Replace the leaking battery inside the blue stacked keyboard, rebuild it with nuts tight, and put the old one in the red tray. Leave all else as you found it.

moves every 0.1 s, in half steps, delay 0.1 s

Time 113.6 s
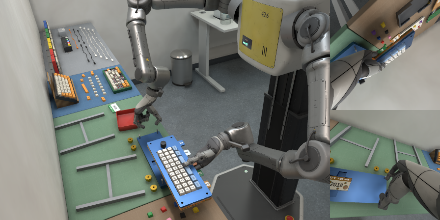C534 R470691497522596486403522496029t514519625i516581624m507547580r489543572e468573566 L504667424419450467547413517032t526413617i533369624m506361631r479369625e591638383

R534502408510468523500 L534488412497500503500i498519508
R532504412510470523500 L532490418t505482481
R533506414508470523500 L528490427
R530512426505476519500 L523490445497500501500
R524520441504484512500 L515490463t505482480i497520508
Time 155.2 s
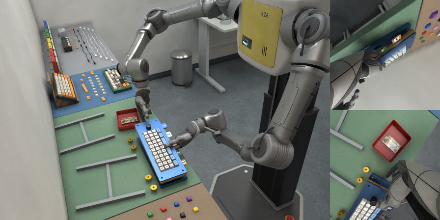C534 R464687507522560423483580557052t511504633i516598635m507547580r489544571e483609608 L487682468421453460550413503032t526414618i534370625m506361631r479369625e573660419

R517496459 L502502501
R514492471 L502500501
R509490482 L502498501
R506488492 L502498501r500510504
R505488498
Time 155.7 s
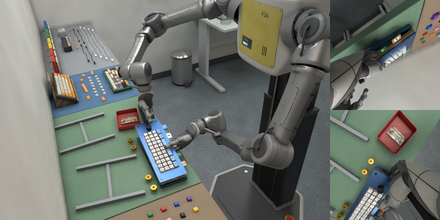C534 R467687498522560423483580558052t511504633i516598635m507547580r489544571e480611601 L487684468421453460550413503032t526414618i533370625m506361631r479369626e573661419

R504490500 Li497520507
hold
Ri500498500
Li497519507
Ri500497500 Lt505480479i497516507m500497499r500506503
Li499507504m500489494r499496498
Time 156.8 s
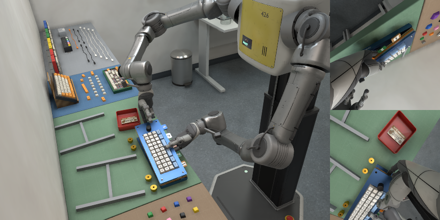C534 R468685497522560423483580557053t511504633i516601635m507547580r489544571e480611601 L487683468421452460551414503039t526411616i534364621m506348623r477357618e573661419

Ri500492501 Lt504484482i500499500
Li500499500
Ri500492501 L506502502502500501500t504484483r501501500
Ri500491500 L507502503500500504500i499501501r501502501
L514502508498498510500i499501501
L521502511495498511500t504485484r500501501
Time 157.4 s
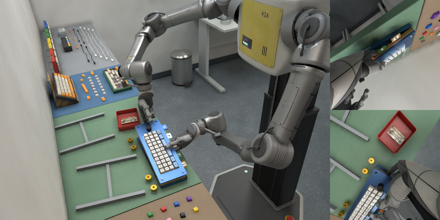C534 R468685497522560423483580557052t511504633i516599635m507547580r489544571e480611601 L488683468422451461552415504041t527411615i535359617m506348623r477356616e573661420

Ri500493501 L536504517495498511500t504486485
L549506522499498508500t503487486e513512516
R503494499 L563510526t503489488i500502502
L570510524t501495494i501500500
R501498498 L573510523501500498500t501496496i501499499
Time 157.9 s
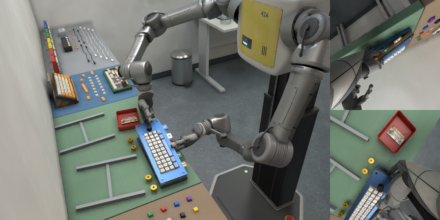C534 R468685498522560423483580557052t511504633i516598635m507547580r489544571e480611601 L496683472428442462560420508033t529403608i534359618m506348623r477357617e575664423

R501502498 L572506525t500499499
R502506501 L566502523t498509510i500499499
R501508503i501495500 L561500521t497511511
R501512503 L546500515t498510509
R501514503 L531500508t499506504
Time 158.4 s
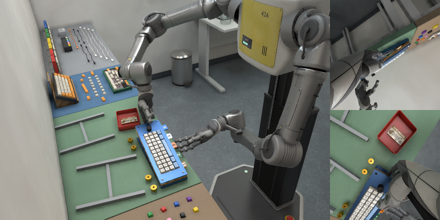C534 R467687498522560423483580557050t511504633i516595636m507547580r489544571e480611601 L513685478427443462559420507037t528406612i535358617m506348623r477357617e585668426

R500514504i500497500 L516498504
R500512504i500497501 Lt500501501
R503508503i500498501
R504502502
R502498501i500497500
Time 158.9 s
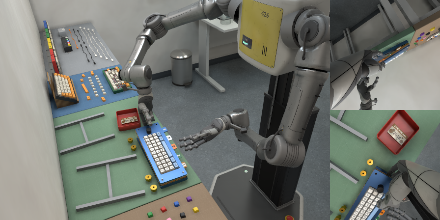C534 R467691499522560423483580557051t511504633i517597636m507547580r489544571e481613601 L517685480427443461559420508043t526412616i535358617m506348623r477357617e587669427

hold
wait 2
R504498502
R506500502i499496500
R506500502
R504500502
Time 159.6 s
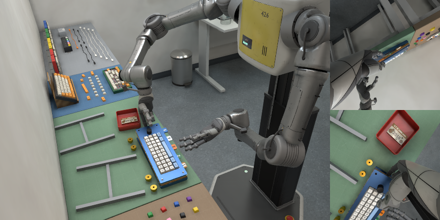C534 R467692499522560423483580557052t511504633i516598635m507547580r489544571e481614602 L517685480427443461559420508042t526412616i535358617m506348623r477357617e587669427

R502502501i500496500
R502504501502500501500
R503506497510500502500
R502506494519500506500
R504508491527500509500
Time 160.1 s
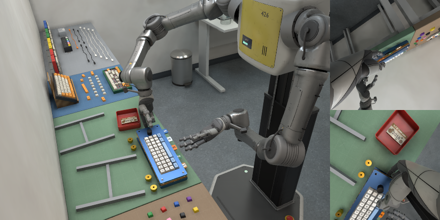C534 R467694499521563425483578560051t511504633i516598635m507547580r489544571e481614601 L517685480427443462559420508042t526412616i535358617m506348623r477357617e587669427

R504510491527500509500
R503504493519500506500i501496501
R502498496
hold
Ri500495500
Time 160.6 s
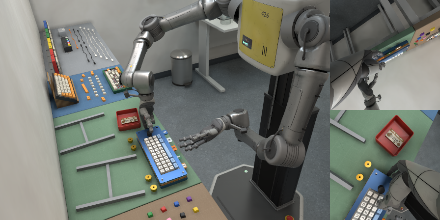C534 R467696498518574435479567571052t511504633i516598636m507547580r489544571e477612591 L517685480427443461559420508042t526412616i535358617m506348623r477357617e587669427

hold
R503500499504500502500
R501500498507500503500
R500500500
R501500503
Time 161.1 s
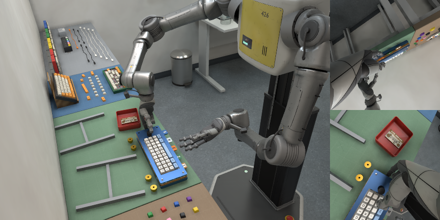C534 R467697498517576437479565573051t511504633i516596635m507547580r489544571e477612590 L517685480427443461559420508042t526412616i535358617m506348623r477357617e587669427

R502500505
R501500507
R500500504i500499500
R500500504
R500500504i500502500
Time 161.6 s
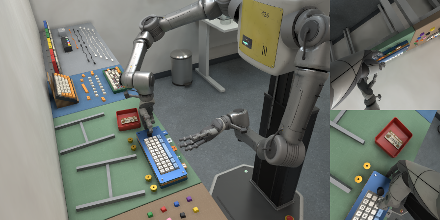C534 R466697500517576437479565573049t511504633i516594635m507547580r489544571e477612591 L517685480427443461559420508042t526412616i535358617m506348623r477357617e587669427

R499500508i500503500
R498496510i500504500
R498490510i500503500
R499476513494500498500i500501500
R497466518484500496500
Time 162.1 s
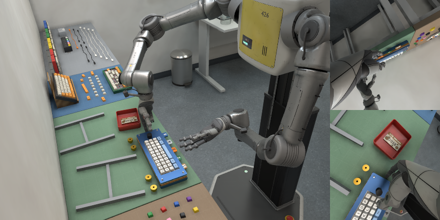C534 R466696502517576437479565573051t511504633i516598636m507547580r489544571e477612592 L517685480427443461559420508042t526412616i535358617m506348623r477357617e587669427

R495456524473500493500
R496452526465500490500
R497466518475500492500
R500486506488500497500
hold
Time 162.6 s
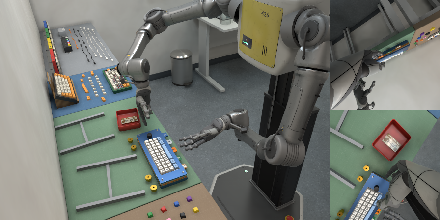C534 R464687506522561423483580558051t511504633i516597635m507547580r489544571e482609607 L517685480427443462559420508042t526412616i535358617m506348623r477357617e587669427

R502498496
hold
L504498502
hold
R502498501
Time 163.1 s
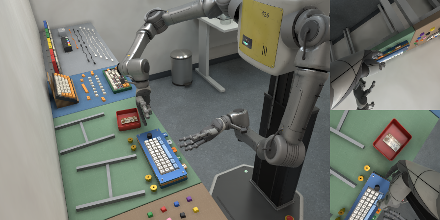C534 R464686506521560423483580558051t511504633i516597635m507547580r489544571e482609608 L517685480427443461559420508042t526412616i535358617m506348623r477357617e587669427

hold
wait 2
Lt499503502i500501501
Lt495521513i497508507m500506504r501510506
Lt489555521i494518513m500519509r505549514
Lt486574517i493521513m501529511r510589489
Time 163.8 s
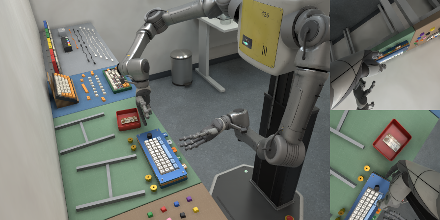C534 R464687506521560423483580558051t511504633i516597635m507547580r489544571e482609608 L517685480427443461559420508051t523425625i533363621m506352626r478364622e587669427

Lt488573504i494521511m501528508r510582450
Lt493548496m500520503r507544446
hold
Lm500504500
Lr500499495
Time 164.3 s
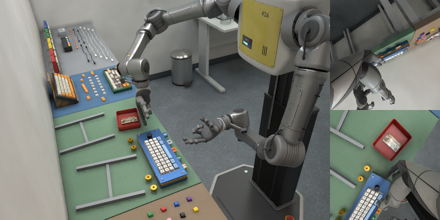C534 R464687506521560423483580558051t511504633i516597635m507547580r489544571e482609608 L517685480427443461559420508104t509508633i526387635m506387635r489458576e587669427

Ri500501500m500500501
Rt499496501i502505501m499501513
Rt499491501i506510501m499510534
Rt498488500i507510500m499540549
Rt499490498i507508498m501564538
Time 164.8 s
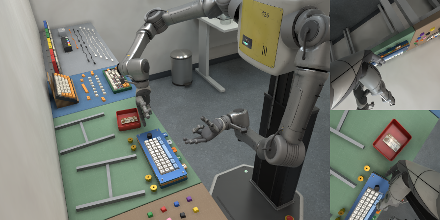C534 R464687506521560423483580558065t510497634i520606636m505551607r489544571e482609608 L517685480427443461559420508104t509510633i526387635m507387635r489456572e587669427

Rt499495499m501546517
Ri502503499m501527502
hold
hold
R503496499504500502500t501506501i500500499m500493500 L503488499505498498500t501494501i500505501m500503500
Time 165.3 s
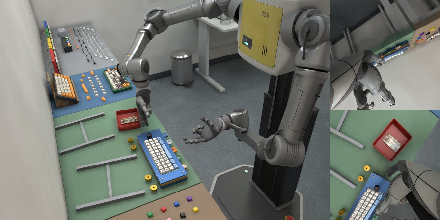C534 R464687506521560423483580558104t509490633i525609636m507612635r489544571e482609608 L517685480427443461559420508104t509510633i526387635m507387635r489456572e587669427

R503494499507498503500t501509501i500496500m500489500 L503476499514496493500t501491501i500508501m500507500
R503490497516498504500t502511500i500494499m500488500 L497464492527492487500t502489500i500510500m500510500
R502486494523498507500t502510500i501496498m500490500 L488456482540486482500t502490500i500510500m500510500
R497484490529496510500t502510500i500497498m500490500 L476456464554480475500t502490500i500510500m500510500
R492488488534496512500t502510500i500496499m500490500 L462462445565478468500t502490500i500510500m500510500
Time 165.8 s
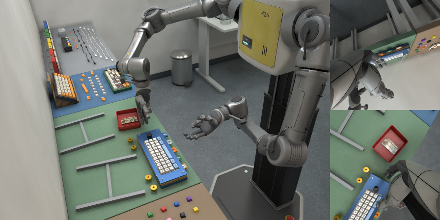C534 R464685506520570431479572567078t511504634i526601636m507596635r489544571e480606604 L515678477426462445550414493079t511496634i526401636m507399635r489456572e589669427

R485490485536496513500t502510500i500493500m500489500 L450474427573476465500t502490500i500510500m500511500
R476494484538496513500t502510500i500490500m500489500 L441484413575474464500t502490500i500510500m500511500
R471498482539496512500t502510500i500489500m500489500 L436488404578472463500t502490500i500510500m500511500
R467500480539496512500t501509500i500489500m500495500 L434490404578472463500t501491500i500511500m500511500
R468500478536496513500t500503500i500490500m500496500 L434496408578474463500t500498500i500506500m500505500
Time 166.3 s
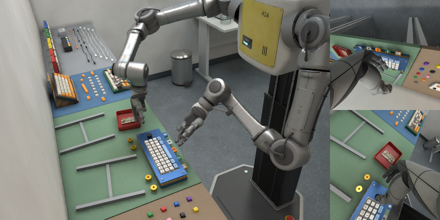C534 R458685504514589457470545584047t514520634i525588635m507579635r489544571e472601585 L501676455440529426529421446046t514480634i526418636m507417635r489456572e591669423

R470500479536496513500t500502500i500495500 L433502412578474463500t500498500i500504500m500505500
R469500481538496513500t500502500i500495500 L432510418578474463500t500501500m500501500
R469502481536496513500t500501500i500499500m500499500 L431522426578474463500t500493499i500505499m500504499r500500499
R473506482531496513500t500505499i500497499m500497499r500500498 L431532437578474463500t500499500i500500499m500501500
R478512485526496511500t500501500i500498500m501500500r500500501 L433540447575474466500t500499500i500500499m500501500
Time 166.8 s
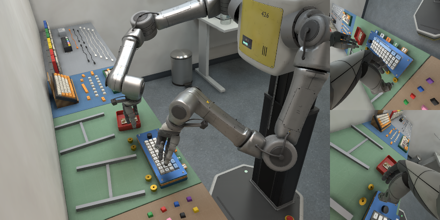C534 R449686500505599487464514592038t514524634i525579635m507576635r489544571e470599562 L484682435475587457527463411034t514475634i526426635m507424635r489456571e579664421

R484522491518498508500t500502500m500499500r500500501 L444546457563478472500i500498500
R492528494513498505500t500499501i500501501m500501501 L457552467550482477500r500500501
R498534499i500499500m500501500 L476550479532488485500
R502534501 L487546490518494492500
R503532503 L497534497
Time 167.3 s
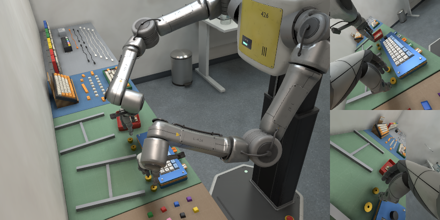C534 R445693498501600500462500592036t514525634i525577635m507576635r489544571e473602548 L473695428500600499537499407035t514475634i526424635m507424635r489456572e564656420

R503526503 L502522501
R504520502 L504510502
R502512501
L502500501
R502500501
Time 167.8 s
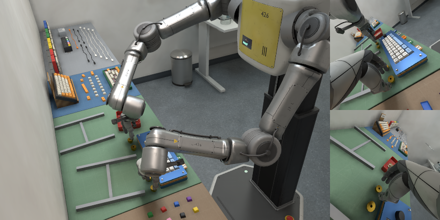C534 R445699498500600500462500592036t514525635i525576635m507576635r489544571e474606547 L473699428500600501537500407035t514475634i526424635m507424635r489456572e563656421

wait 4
L501498503
hold
L501496503
hold
hold
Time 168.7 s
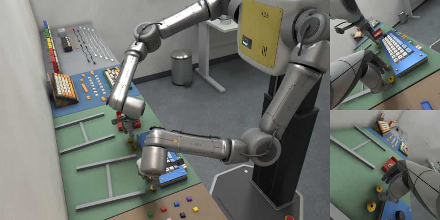C534 R445699498500600500462500592036t514525635i525576635m507576635r489544571e474606547 L473699428500600500537500407035t514475634i526424635m507424635r489456572e563656421

R501504503 L502506501
R501512503 L502514501
R501524503 L502524501
R502530501 L502530501
R502528501 L504526502
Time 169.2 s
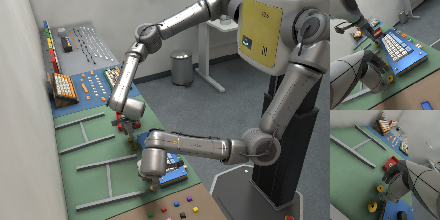C534 R445702499500600500462500592036t514525635i525576635m507576635r489544571e475608546 L472702428500600500537500407035t514475634i526424635m507424635r489456572e563656421

R502518501 L504518502
R501508503 L504508502
hold
hold
hold
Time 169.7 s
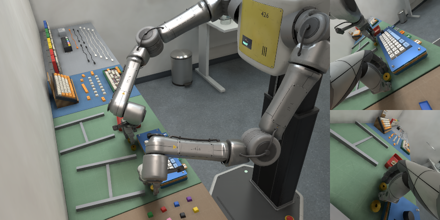C534 R445706499500600500462500592036t514525635i525576635m507576635r489544571e476611545 L473706428500600500537500407035t514475634i526424635m507424635r489456572e564657422

hold
Rt501503500i500499500m500498500 L502498501500498500500t500499500m500502500
Rt501506500i500495500m500495500 Lt501496500i500503500m500505500
Rt501506500
Rt501505500i500495500m500495500 Lt501496500i500504500m500505500
Rt501505500i500495500m500495500 Lt500497500i500503500m500505500
Rt501505500i500495500m500495500 Lt500497500i500503500m500505500
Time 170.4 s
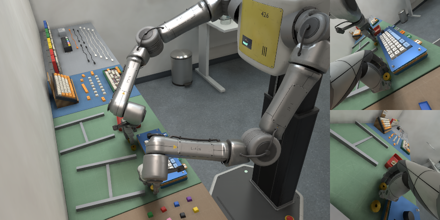C534 R445706499500600500462500592024t515531635i525571635m507571635r489544571e476611545 L473706428500600500538500408027t515471634i526427635m507429635r489456572e564657422

Rt501505500i500495500m500495500 Lt500497500i500504500m500505500
Rt500504499i500499500m500499500 Lt500497500m500505500
Rt501509497i499497499m500497498r500500498 Lt500501501i500504501m500501500
Rt501515495i499494498m499495497r500500497 Lt500501500i500504500m500499499
Rt501515495i499493497m499493497r500500497 Lt500501500i500505500
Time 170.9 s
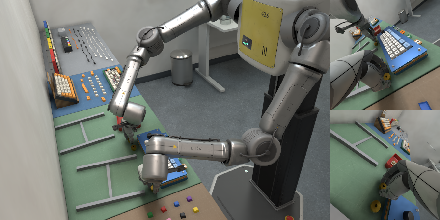C534 R445706499500600500462500592018t516534635i526569636m507568636r489544571e476611545 L473706428500600500538500408020t515470634i526432635m507435636r489456572e564657422

Rt501514495i499492497m500492497r500500497 Lt500497499i500501499m500501499
R502494501t501514496r500500497 L501492503t501491498i499502499m500504499r500500499
R502486501t501514496r500500497 L502486501t501490498i499502499r500500497
R502468501500502500500t501514496r500500497 L502468501500490500500t501491498i499504499m500504499
R504452502500504500500t501514496r500501497 L504454502500478500500t501491498i499505499r500500497e509510510
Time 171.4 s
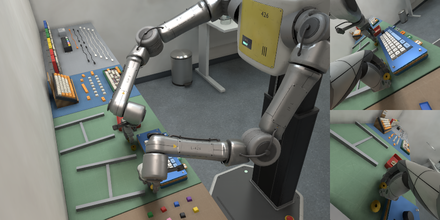C534 R445705498500600500462500592017t516535634i526568635m507567635r490544566e476610545 L473705428500600500538500408018t515469634i525434635m507435635r489456570e564657422

R509438504500506500500t501514496r500501497 L507438505500456500500t501490498i499506498m500505498r500500497e523524523
R519436506500508500500t501514496r500501497 L511436505500436500500t501488497i499507498m500506498r500500497e542530519
R538446513500510500500t501514496 L524446510500418500500t501487497r500500497e563540520
R561464519500514500500t501514496r499501499 L537466515500406500500t501485496i499507498m499507497r500500497e579544519
R581484523500516500500t501514496r499502499e497498518 L547484522500396500500t501485496r500499497e587544529
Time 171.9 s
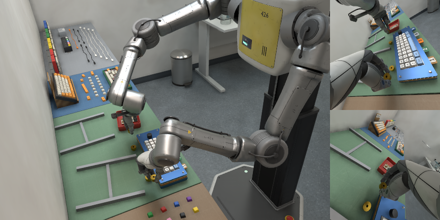C534 R448692499500600500467500594017t516535634i526568635m507567635r489545561e473602549 L475692429500600500574500433017t515468634i526434635m507435635r489456565e573663426

R591496525501518498500t501514496e498494510 L552496526500392500500t501486496r500499497e582536527
R593502525501518498500t501514496e497488501 L555500529500390500500t501486496e568530534
R587502525501518498500t501514496e497494501 L554502527500390500500t501486496r500499498e546520525
R566500518501514498500t501514496 L554502527498388499500t501486496e523508514
R544502514501508498500t501514496 L554502527498390499500t500486496r499498499e499504517
